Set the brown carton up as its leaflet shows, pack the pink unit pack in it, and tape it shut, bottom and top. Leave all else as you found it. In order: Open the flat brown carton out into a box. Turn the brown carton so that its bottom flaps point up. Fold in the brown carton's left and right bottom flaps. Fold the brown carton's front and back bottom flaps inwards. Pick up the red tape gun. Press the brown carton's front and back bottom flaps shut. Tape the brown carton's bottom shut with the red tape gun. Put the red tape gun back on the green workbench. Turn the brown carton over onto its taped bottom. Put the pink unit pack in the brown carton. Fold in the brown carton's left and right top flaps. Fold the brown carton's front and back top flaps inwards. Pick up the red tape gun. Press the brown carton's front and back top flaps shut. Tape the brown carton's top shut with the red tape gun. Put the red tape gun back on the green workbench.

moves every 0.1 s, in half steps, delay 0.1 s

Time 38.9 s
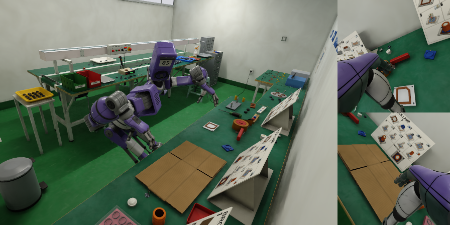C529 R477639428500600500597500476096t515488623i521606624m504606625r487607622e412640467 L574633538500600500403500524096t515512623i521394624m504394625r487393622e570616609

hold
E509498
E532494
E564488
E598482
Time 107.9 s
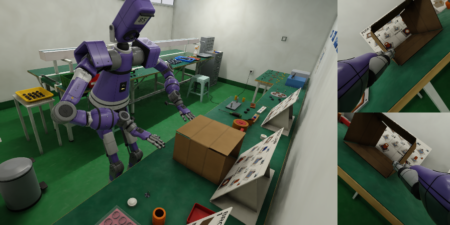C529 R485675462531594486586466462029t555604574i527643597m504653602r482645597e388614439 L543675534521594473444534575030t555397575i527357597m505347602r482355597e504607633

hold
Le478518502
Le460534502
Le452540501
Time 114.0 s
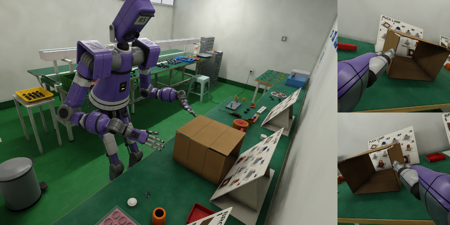C529 R490663469564557551569485429029t555604574i527643597m504653602r482645597e371638483 L538663529463557427416514553030t555397575i527357597m505347602r482355597e467644602

R506488508535504486500 L495488494479496531500
R506488508534504485500e497496490 L495488494479496531500
R505488509534504485500 L495488494479496531500e499500498
R505490509534506485500 L495490494479496531500e501498507
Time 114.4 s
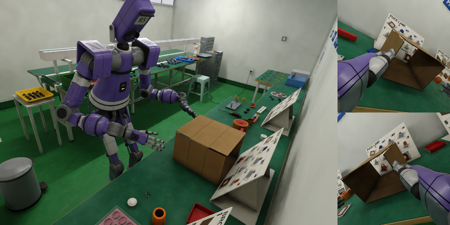C529 R491660471571536561566497425029t555604574i527643597m504653602r482645597e370637480 L537660528455536418413503549030t555397575i527357597m505347602r482355597e467644600

R506490508534506485500 L495490494479496531500e498498501
R512490505533504486500 L498490488479496528500e497504490
R527490495527502488500 L511490473482496523500
R546494483521502491500 L528496459488496517500
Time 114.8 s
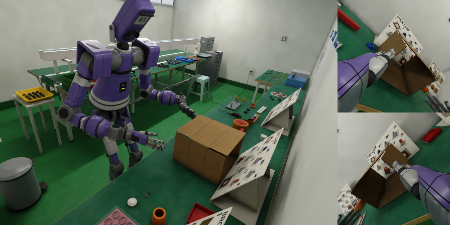C529 R493657472575513564564509424029t555604574i527643597m504653602r482645597e372639484 L536656526452513413412491547030t555397575i527357597m505347602r482355597e467644600

R567496465513502494500 L547496440493498511500
R584498454 L560500429497500505500
R591500447 L570500421
R587500448 L568500422
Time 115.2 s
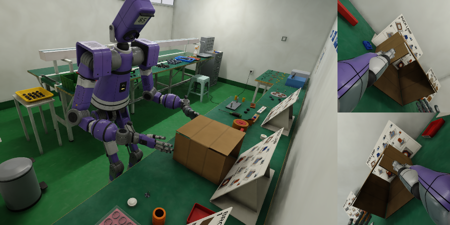C529 R506655466576502565564514424029t555604574i527643597m504653602r482645597e386643482 L545655514452502412413487547030t555397575i527357597m505347602r482355597e476646591

R575500458 L553500432
R562500474 L536500444
R542502494 L512500459
R526500507 L497498471e502498493
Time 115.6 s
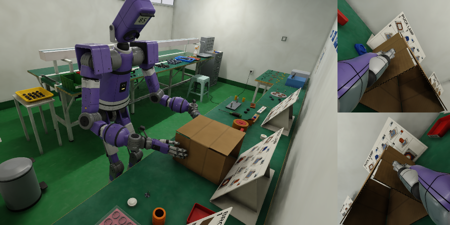C529 R523655458576502565564514424029t555604574i527643597m504653602r482645597e403644476 L557655500452502412413486547030t555397575i527357597m505347602r482355597e489644580

R513500510 L493498485
hold
Rm500498503
Lm500503503
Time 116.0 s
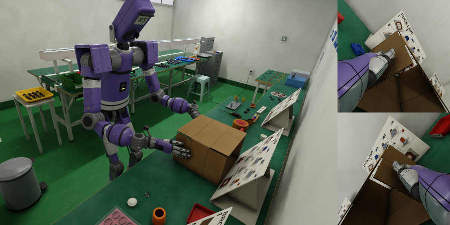C529 R526655458577503563563513423030t555604574i527644596m505655599r482646596e406644476 L556655496453503412412486546031t555397575i527356596m504344600r482355597e490644579

R501498504m500497504r500499502e497496490 L497498497
R503486503504496505500e490488469 L497486497504502505500i499501501
R504470502508496509500i499499501m499497504r500499501e485478448 L499472496508502509500m500503504
R501458502513498513500m499496504r500496504e479468431 L496458495512502514500m500504504
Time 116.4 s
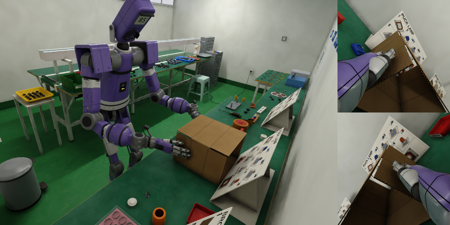C529 R526654458577503563562515423030t555604574i527644596m505656599r482646597e405643473 L557654496454503411412485545031t555397575i527356596m504345599r482355597e490644580

R497448503516498516500m500497504r500499501 L493450495513502518500m501504505
R494436502519496520500m500497503 L489440493516504523500i500501502m501505505
R493430501522496523500m500497504r501501497 L488434492519504526500i501500500
R492428499525498526500m500498502r501501498 L487430490520504527500m501506506
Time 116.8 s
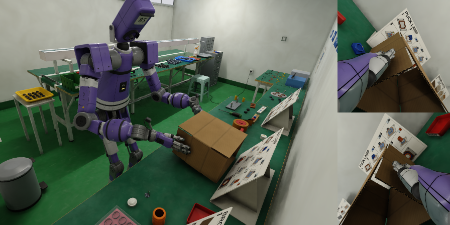C529 R526644457577506564560530426030t555604574i526643597m504655601r482643600e401638463 L556644495454506412415470542031t555397575i526357597m504345599r482354596e492642585

R492428496523498528500i501500500m501496504r501501497 L487430490522504529500m501505506r501502502
R493430495523498528500m500495505r501501497 L488432489524504529500
R495436494526498528500m500496504r500501496 L491436486524504529500
R496442493527498529500m500496504 L494442484523504530500m500505506
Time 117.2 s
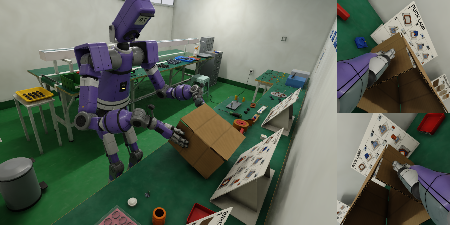C529 R524630456576511564551553432029t555604574i527643597m504654601r483643600e405636459 L554630494452511413423447536030t555397575i527357597m505346600r483355597e502637589

R499446490526496528500r500501497 L494446484523504530500m500505506
R499444490526496528500r500500501 L496444483524504532500r500501502
R499448490527498529500r500500501 L496448483524504532500m501506506
R501454489527498529500i500499501m500495506 L497454481524504532500m501506507
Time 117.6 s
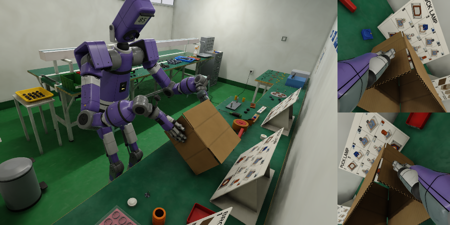C529 R523619453573515567536574443030t555604574i527644596m505654600r483645596e413628450 L554619491448516416437426524030t555397575i527357597m504346601r483355597e515629584

R504462489527498529500 L499462483523502530500
R504470489529498528500m500494507 L499470480523502530500r500502502
R505478488529498528500 L500478479524502532500m501505506
R506482485527498527500 L499480477523504533500m501506506
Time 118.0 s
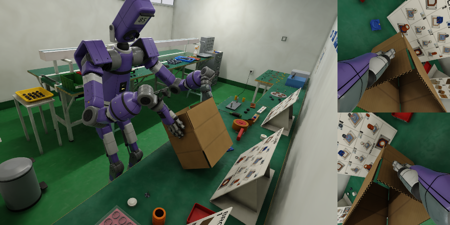C529 R523611450570519569518589458030t555604574i527644596m505655600r483644597e423619444 L554611488445519419455411510030t555397575i527357597m504346602r483356598e525620576

R506484485527498527500 L499484477521504532500m500506506r499500500e533448465
R502486490526498525500i499499502m499493507 L498486478520502527500e530446477
R501488494524498522500m499493508 L496488483519500526500r499500499e524452482
R495496497517498514500 L488496489511502519500m501506506r500500499e514474491
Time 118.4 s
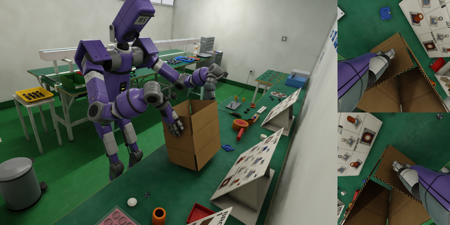C529 R523608446566520573498597475030t555604574i527644596m504654601r483645597e431611441 L555608484440521423475403493030t555397575i527357597m504346601r482355598e532609569

R490504501511500507500i500498502m500493508 L484504493505502512500e506492501
R488512502i500497503 L483510496m501507507r500501501e501502507
R491516502i500498502 L488516495498500504500e498506510
R502522499i500499500 L497522490
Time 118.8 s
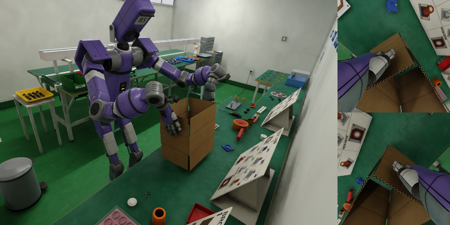C529 R521609445564521574490598482029t555604574i526643598m504654602r483645597e432609440 L553609483438521425483402486030t555397575i527357597m504346601r482355597e534605568

R513522494i500500499 L506522485m501507508r500502502
R521520491 L513518481m501507508
R521516488i500499501 L516514479
R515510493i500501500 L507510484r500502502
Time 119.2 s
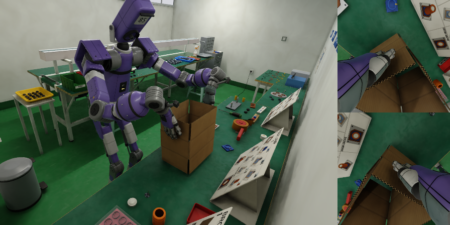C529 R523613443564521574490598482029t555604574i527643597m505653602r483645597e432610441 L554613481438521425484402486030t555397575i527357597m504346601r483356598e534605567

R508506501504500499500 L499504490
Rm499494506
Lr499501502
R500500503503500497500m498493506 L496498498
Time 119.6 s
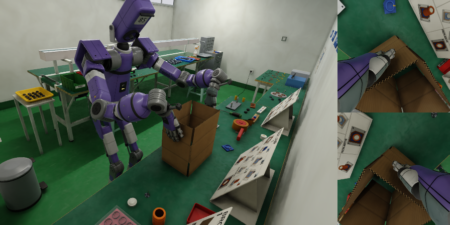C529 R525614442564521574489598482029t555604574i527644597m506653602r483645597e434609441 L556614480438521425484402486030t555397575i527357597m505347602r483357598e534604565

R486490493502500496500 L505490512496500501500
R473476483499500496500 L513476528496500498500r499499499
R464452485493500495500m499494505 L511450538496500493500
R461430494489502496500m500501499e467470470 L501428538497500487500m499497497r500498498e516472538
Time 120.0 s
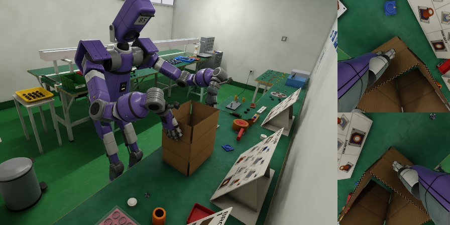C529 R522612440564521574490598481026t555604574i527644597m504647607r483645597e432608439 L557612482438521425483402487027t555397575i527357597m505352608r482357600e535604567

R460408502485502494500m501504497e461452460 L490408537496500483500m499494494e521456547
R462402508482500494500m501505496e464440460 L484402534497500481500m499495494e523444549
R468410508481496495500m501504497e473438465 L486410530497504481500e518446534
R475428505481490495500m500503497e478440471 L491428523499508480500m500499498e514452523
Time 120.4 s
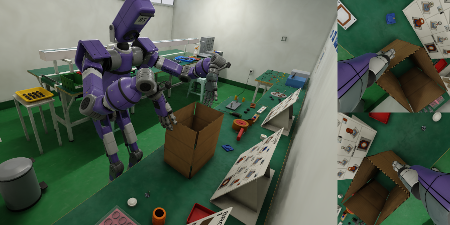C529 R514594440566527571494595470028t555604574i527644597m504650605r483645597e425600432 L556595490441527424471405488029t555397575i527357597m504348604r482355598e539595576

R485460497481484495500e490456482 L499460514499516480500m500499499e510460512
R495480491479478497500 L505480506499524477500e507468502
R502498490477472498500 L511498501499528477500
R505504491476470496500e507478496 L514506498499530477500
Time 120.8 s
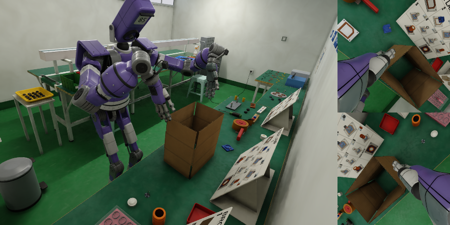C529 R510585440559535572500590456029t555604574i527644597m504653602r483645597e423590428 L555585494438536430456410493030t555397575i527357597m504347602r482355598e541587579

R504510489476470496500e499476493 L513510497499532477500
R504508486478472495500e503478495 L512508498498532476500
R505510488476470496500 L510510499499530477500
R505510491477470498500 L512508498501530476500
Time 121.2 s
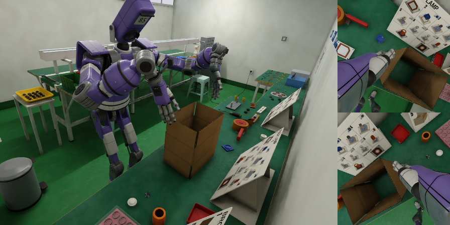C529 R510586437544547577514581443029t555604574i527644597m504653602r483645597e424585427 L558587494431546445441419505030t555397575i527357597m504347602r482355598e542584576

R505510491477470498500 L512510498501530476500
R504508489476472496500 L512508498499530477500
R504508489476472496500 L509508498498530476500
R504510492476470496500 L509508498498530476500
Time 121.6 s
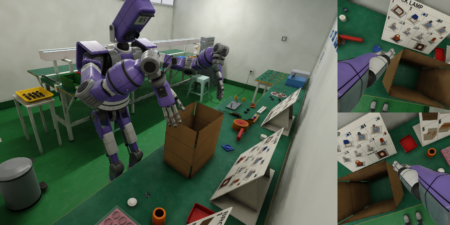C529 R511589435528559576529570435029t555604574i527644597m504653602r483645597e427583428 L560589494429558460431430519030t555397575i527357597m504347602r482355598e542582573

R504510492477470498500 L509510498501530476500
R505508491477472498500 L509510498501530476500
R505508491476470496500 L510510499501532476500
R504510492476470496500 L510510499499530477500
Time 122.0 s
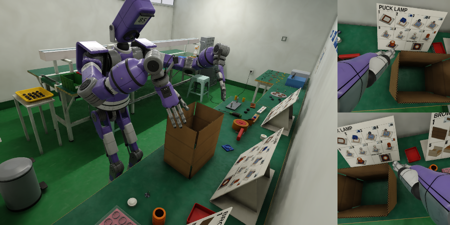C529 R511591433514571570545558432029t555604574i527644597m504653602r483645597e429581428 L562591494433571476426443536030t555397575i527357597m504347602r482355598e542581571

R504510492476470496500 L509510498499530477500
R505510493477472498500 L509508498499530477500
R505508493477472498500 L509508498501530476500
R502510493476472496500 L507510499499530477500
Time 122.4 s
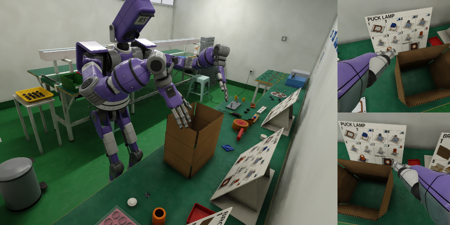C529 R512594431501581558561545435029t555604574i527644597m504653602r483645597e430580428 L564594495442581490428455553030t555397575i527357597m504347602r482355598e542580570

R502510493476470496500 L507510499499532477500
R502510493479470497500 L507510499499530477500
R505510493479470497500 L507508499499530477500
R502512493476472496500 L506510501501530476500
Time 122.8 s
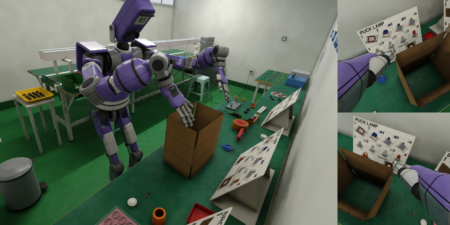C529 R512596429492590543576533444029t555604574i527644597m504653602r483645597e431580429 L567596495456590502435467569030t555397575i527357597m504347602r482355598e542580570

R502510493476472496500 L506510501501530476500
R502510493477472498500 L506510501499530477500
R502510493477470498500 L508512501499532477500
R501510494476470496500 L508512501499532477500
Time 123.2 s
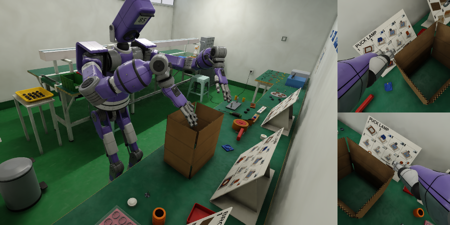C529 R512598427488596525587523456029t555604574i527644597m504653602r483645597e430580428 L568598495474596510447477582030t555397575i527357597m504347602r482355598e542581571

R501512494476470496500 L507512502499530477500e501502517
R501512494479472497500e489498496 L504510502499528477500
R502506496487482497500 L504506502498518486500
hold
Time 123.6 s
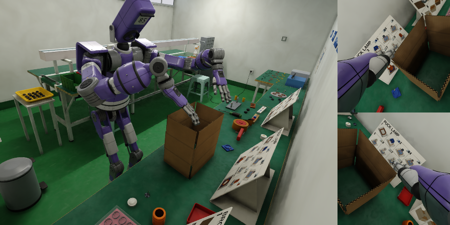C529 R512601425486599506595515473029t555604574i527644597m504653602r483645597e428581428 L571601496493599513463485592030t555397575i527357597m504347602r482355598e542581574

R500504500
hold
hold
Lt511507504i499504506m500502503
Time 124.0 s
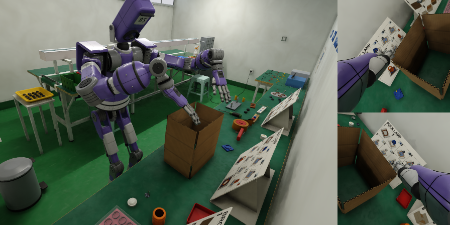C529 R513601424487599504596514475029t555604574i527644597m504653602r483645597e427580428 L571601496495599513466486593030t555397575i527357597m504347602r482355598e542582575

Lt523532520i497514515m500512511r501506506
Lt514562538i495524520m500529519r503513512
Lt479584544i495531520m500534517r504524518
Lt441584529m500532511r504524515
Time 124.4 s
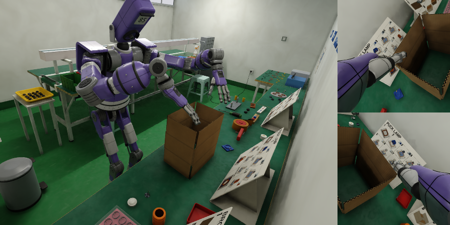C529 R513601424487599504596514475029t555604574i527644597m504653602r483645597e427580428 L571601496495599513466486593045t576427595i524371612m504361614r483362604e542582575

Lt450551512i499510505m500519505
Lt468527499r501514505
Lt488511497
hold
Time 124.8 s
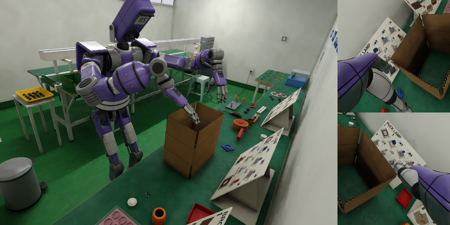C529 R513601424487599504596514475029t555604574i527644597m504653602r483645597e427580428 L571601496495599513466486593096t521506625i521395624m504393625r487387620e542582575

Rt511492504i499495505m500498502r500500501 Lr500502501
Rt523467521i497484516m500488511r501495506
Rt514438538i496476520m500471519r502485514
Rt479416545i496470520m500466518r503477517
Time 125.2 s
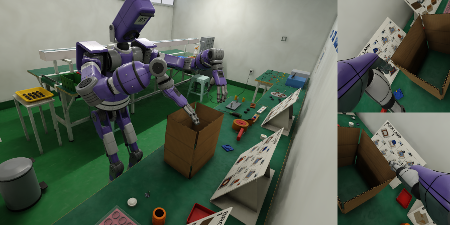C529 R513601424487599504596514475034t568594580i525638604m504649606r483644599e427580428 L571601496495599513465486593096t515512623i521394624m504393626r487393622e542582575

Rt441416529m500469511r504470517
Rt450447511i499488505m500481504
Rt468472499r502487505
Rt489489497
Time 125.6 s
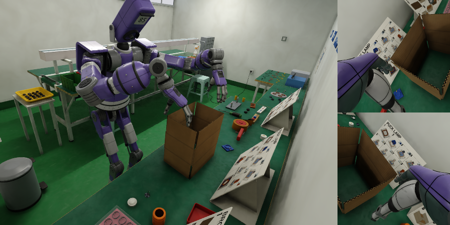C529 R513601424487599504596514475095t528498626i521607624m504609625r487612620e427580428 L571601496495599513466486593096t515512623i521394624m504393626r487393622e542582575

Rt494495498
hold
hold
Rt499500500
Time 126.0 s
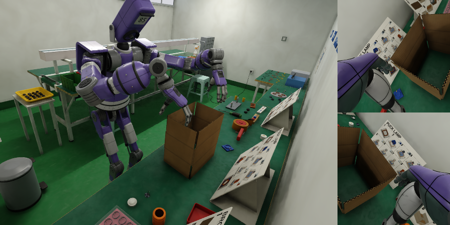C529 R513601424487599504596514475096t516488623i521606624m504606625r488607621e427580428 L571601496495599513465486593096t515512623i521394624m504393626r487393622e542582575

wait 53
R504502499t500511502i500490502m500494501r500494500 L501502494t500495501i500509501m500505499r500505500
R510504499 L501504489
R513506500i500492501m500495500r500495500 L503506485t500495501i500507501m500505500r500505500
R512506498t500505500i500495500m500496500r500494500 L504506486t500493500i500506500m500506500r500505500
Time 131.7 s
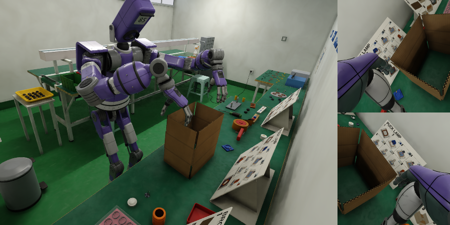C529 R514602424487599504596514475088t515496624i521598625m504602626r488602621e428580428 L571601495495599513466486593094t515508624i521402625m504397625r487397622e542582574

R512506498i500496500m500496500r500494500 L504506486i500506500m500506500r500505500
R513506500t500503500i500496500m500495500r500494500 L503506487t499495500m500506500r500505500
R512506498t500504500i500496500m500496500r499494500 L503506485t499494500i500505500m500506500r500505500
R512506498t500504500i500496500m500495500r499494500 L504506486t500493500i500506500m500506500r500505500
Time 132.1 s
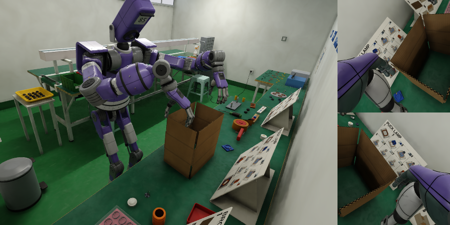C529 R516603424487599504596514475078t515501624i521592626m504597626r488595621e430581429 L572603492495599513466486593080t515501624i521409625m504404625r487403622e542582571

R513504500t500504500i500496500m500495500r500494500 L503506485i500506500m500505500r500505500
R513506500t500504500i500496500m500495500r500494500 L503508487502502499500t500495500i500505500m500505500r500505500
R512514498t500504500i500496500m499495500r500494500 L503514487t500494500i500505500m500505500r500505500
R509526498t500504500i500496500m499495500r500495500 L502524490500500500500i500505500m500505500r500505500
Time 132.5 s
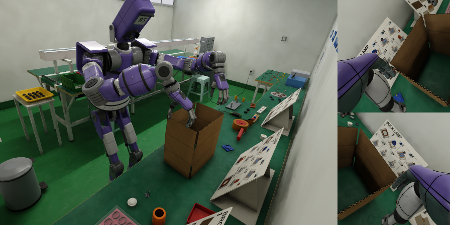C529 R519604424487599504596514475067t515506625i521587626m505590625r487587621e433581430 L573604489495599513466486593066t515494624i521416625m504411625r487410622e541582568

R508544501t500504500i500495500m500495500r500495500 L499544490t500495500i500505500m500505500r500505500
R509558505t500504500i500495500m500495500r500495500 L495558488t500495500i500505500m500505500r500505500
R516558516t500504500i500495500m500495500r500495500 L487558482i500505500m500505500r500505500
R523544528t500504500i500495500m500495500r500495500 L477544472t500496500i500505500m500505500r500505500
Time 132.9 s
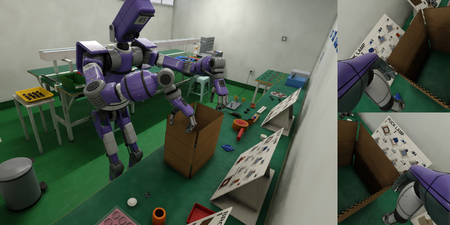C529 R521613424487599504596514475056t515511625i521581626m504584626r487581621e433585430 L573613487495599513466486593053t515488624i521422625m504418625r488416622e541586567

R535532541t500504500i500495500m500495500r500495500 L465532459t500496500i500505500m500505500r500505500
R541520549t500504500i500495500m500495500r500495500 L459522454t500496500i501505500m500504500r500505500
R546524555t500504500i501495500m500495500r500495500 L455524449t500496500i501504500m499504500r500505500
R545532554500500500500t500504500i501495500m500494500r500495500 L455532449t500496500i501503500m499504500r500505500
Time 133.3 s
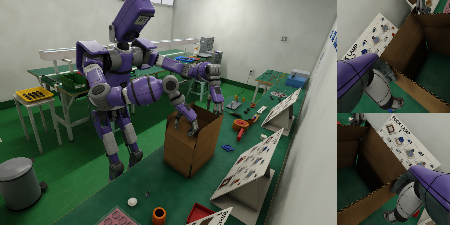C529 R527620431487599504596514474044t515516625i520572625m504578626r487574621e438589434 L567620479495599513466486593040t515483624i520431625m505424625r488423622e539590563

R540544548t500505500i501496501m500494500r500495500 L459542454t500496500i501502501m500504500r500505500
R533554543t500505500i501497501m500494500r500496500e526518522 L463554458t500496500i501501501m500504500r500505500
R528562534t500505500i501497501m500494500r500496500e518522519 L472564466t500496500i501501501m500504500r500505500
R522570526t500505500i501497501m500494500r500496500 L478570474t500496500i500501501m500504500r500505500
